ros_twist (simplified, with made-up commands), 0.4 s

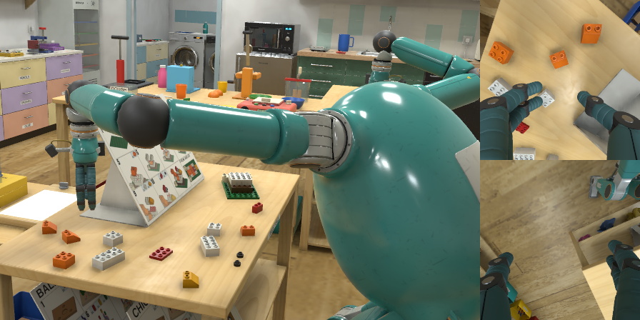R 248 -461 944, 0 1 -100, 0 100 1, 126, tips 0 -75 146, 12 74 147, -12 74 147. L 541 430 820, -1 0 -100, 79 -62 0, 48, tips 0 33 145, 12 -32 147, -12 -32 147. Base. Camera -402 1117 1251, 58 -77 -28, -79 -61 5

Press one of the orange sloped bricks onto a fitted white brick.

right_twist: {linear: {x: 0.000, y: 0.000, z: 0.000}, angular: {x: 0.00, y: 0.00, z: 0.00}}
right_gripper: {position: 0.126}
right_thumb: {thumb_x: 0.000, thumb_y: 0.000, thumb_z: 0.000}
right_index: {index_x: 0.000, index_y: 0.000, index_z: 0.000}
right_middle: {middle_x: 0.000, middle_y: 0.000, middle_z: 0.000}
left_twist: {linear: {x: 0.194, y: 0.085, z: -0.060}, angular: {x: -0.01, y: -0.01, z: 0.06}}
left_gripper: {position: 0.048}
left_thumb: {thumb_x: 0.000, thumb_y: 0.000, thumb_z: 0.000}
left_index: {index_x: 0.000, index_y: 0.000, index_z: 0.000}
left_middle: {middle_x: 0.000, middle_y: 0.000, middle_z: 0.000}
cmd_vel: {linear: {x: 0.000, y: 0.000}, angular: {z: 0.000}}
